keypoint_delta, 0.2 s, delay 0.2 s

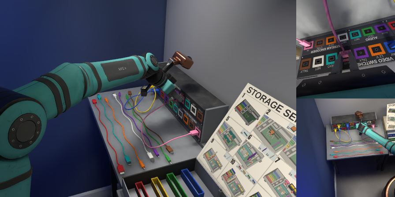R 140 506 934, 65 72 25, -37 0 93, 19. Camera 641, 1 48 88, 100 -2 0

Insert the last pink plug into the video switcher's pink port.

R497501498508498487497498515
